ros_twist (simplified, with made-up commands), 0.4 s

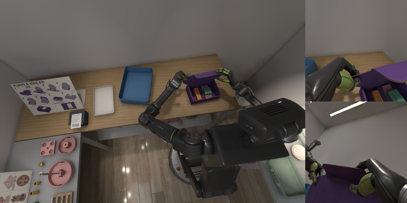R 524 -131 226, 58 77 -26, 37 3 93, 33, tips 15 25 125, 22 73 125, 6 71 126, -10 40 66, -21 39 59. L 555 86 181, 6 -64 -77, -100 -9 0, 0, tips 14 -40 124, 23 -50 126, 5 -53 125, -11 -43 56, -22 -42 51. Base. Camera -32 397 1130, 41 -3 -91, -14 -99 -3

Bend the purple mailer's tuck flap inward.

right_twist: {linear: {x: 0.002, y: 0.000, z: 0.012}, angular: {x: -0.01, y: 0.13, z: 0.00}}
right_gripper: {position: 0.026}
right_thumb: {thumb_x: 0.000, thumb_y: 0.000, thumb_z: 0.000}
right_index: {index_x: 0.001, index_y: -0.008, index_z: 0.002}
right_middle: {middle_x: 0.001, middle_y: -0.004, middle_z: -0.001}
right_ring: {ring_x: 0.000, ring_y: 0.000, ring_z: 0.000}
right_little: {little_x: 0.000, little_y: 0.000, little_z: 0.000}
left_twist: {linear: {x: 0.000, y: 0.000, z: 0.000}, angular: {x: 0.00, y: 0.00, z: 0.00}}
left_gripper: {position: 0.000}
left_thumb: {thumb_x: 0.000, thumb_y: 0.000, thumb_z: 0.000}
left_index: {index_x: 0.000, index_y: 0.000, index_z: 0.000}
left_middle: {middle_x: -0.001, middle_y: 0.004, middle_z: -0.002}
left_ring: {ring_x: 0.000, ring_y: 0.000, ring_z: 0.000}
left_little: {little_x: 0.000, little_y: 0.000, little_z: 0.000}
cmd_vel: {linear: {x: 0.000, y: 0.000}, angular: {z: 0.000}}
